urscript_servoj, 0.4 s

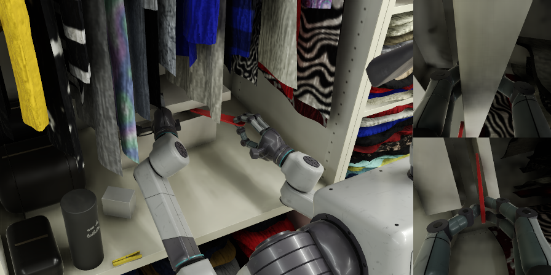R joints 24 5 -34 102 -65 -20 76, 700 -17 165, 95 28 14, -10 -15 98, 0, tips 0 -9 144, 12 9 145, -12 9 144. L joints 40 4 0 90 -133 23 -37, 835 168 209, 96 -27 7, -5 7 100, 0, tips 0 8 145, 12 -8 146, -12 -8 146. Torso joints 119. Camera -199 585 910, 70 -39 -60, -46 -89 4
servoj([0.4167, 0.0815, -0.5912, 1.7832, -1.1350, -0.3411, 1.3195]) # right
rq_move(254) # right
set_thumb([0.000, -0.009, 0.144]) # right
set_index([0.012, 0.009, 0.145]) # right
set_middle([-0.012, 0.009, 0.144]) # right
servoj([0.6911, 0.0624, -0.0036, 1.5689, -2.3202, 0.4053, -0.6417]) # left
rq_move(255) # left
set_thumb([0.000, 0.008, 0.145]) # left
set_index([0.012, -0.008, 0.146]) # left
set_middle([-0.012, -0.008, 0.146]) # left
set_torso([0.119])

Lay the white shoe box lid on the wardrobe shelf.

servoj([0.2055, 0.1711, -0.5914, 1.9972, -1.1697, -0.3022, 1.3264]) # right
rq_move(255) # right
set_thumb([0.000, 0.006, 0.136]) # right
set_index([0.012, -0.006, 0.137]) # right
set_middle([-0.012, -0.007, 0.136]) # right
servoj([0.4739, 0.0533, 0.0153, 1.8525, -2.3470, 0.4903, -0.6055]) # left
set_thumb([0.000, -0.014, 0.133]) # left
set_index([0.012, 0.009, 0.138]) # left
set_middle([-0.012, 0.009, 0.139]) # left
